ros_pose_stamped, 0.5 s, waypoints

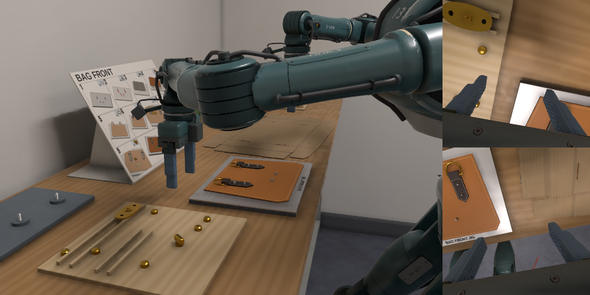R 338 -270 167, 0 0 -100, 0 -100 0, 92. L 519 85 71, 0 0 -100, -1 -100 0, 84. Base. Camera 188 841 371, 29 -91 -28, -95 -30 -1
right_pose: {position: {x: 0.3381, y: -0.2700, z: 0.1669}, orientation: {x: -1.000, y: 0.000, z: -0.001, w: 0.001}}
right_gripper: {position: 0.0915}
left_pose: {position: {x: 0.5189, y: 0.0854, z: 0.0713}, orientation: {x: -1.000, y: 0.004, z: 0.000, w: 0.002}}
left_gripper: {position: 0.0841}
base: {forward: 0.0000, left: 0.0000, turn_left: 0.000}

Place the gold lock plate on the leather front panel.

right_pose: {position: {x: 0.3384, y: -0.2698, z: 0.1669}, orientation: {x: -1.000, y: 0.000, z: -0.001, w: 0.001}}
left_pose: {position: {x: 0.5947, y: 0.1721, z: 0.0628}, orientation: {x: -1.000, y: 0.009, z: 0.003, w: 0.001}}
base: {forward: 0.0000, left: -0.0001, turn_left: 0.000}
